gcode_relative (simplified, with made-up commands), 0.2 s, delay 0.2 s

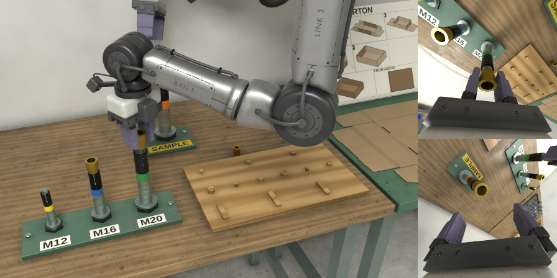R 480 -1 301, -8 41 -91, -25 87 41, 94. L 354 290 197, 0 0 -100, -32 -95 0, 30. Base. Camera -68 915 672, 33 -77 -55, -92 -39 -1

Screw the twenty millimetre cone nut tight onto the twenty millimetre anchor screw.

T2 G91 G1 X-0.2 Y0.1 Z-0.5 A-0.1 B-0.1 C-22.4 S20.7
